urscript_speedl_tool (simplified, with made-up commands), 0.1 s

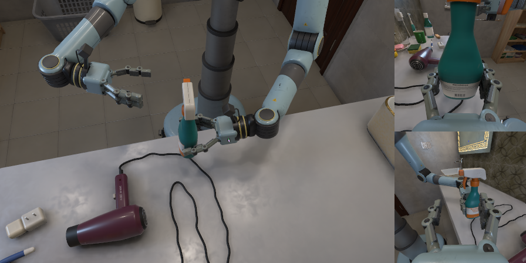R -116 549 502, 99 7 -14, -14 2 -99, 78. L -16 668 428, -98 18 -10, -10 1 99, 79. Camera 797, 3 83 56, 100 -3 0

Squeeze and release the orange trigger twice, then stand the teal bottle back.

right: speedl(in_tool([0.000, 0.000, 0.000, 0.00, 0.00, 0.00]), a=5)
right: rq_move(64)
left: speedl(in_tool([0.039, 0.131, 0.104, -0.63, 0.01, 0.06]), a=5)
left: rq_move(68)
